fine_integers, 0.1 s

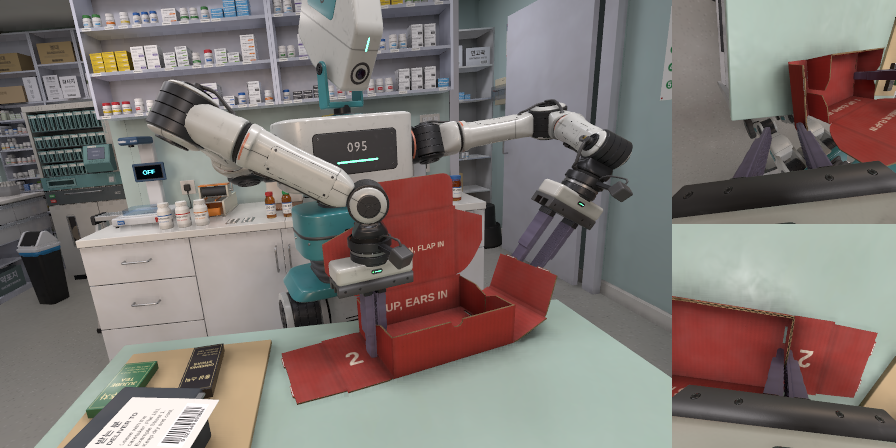R 414 -99 876, -4 1 -100, -1 -100 -1, 3. L 382 258 945, -21 -49 -85, 0 -87 50, 47. Base. Camera 938 -317 1242, -92 29 -24, 32 94 -9
41420,-9889,87550,-31332,195,640,299,38248,25752,94479,26099,-763,-2731,4693,0,0,0

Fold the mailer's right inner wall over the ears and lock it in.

41272,-10084,86429,-31431,141,812,4,40207,22992,97369,25930,-791,-2684,5990,-19,7,2
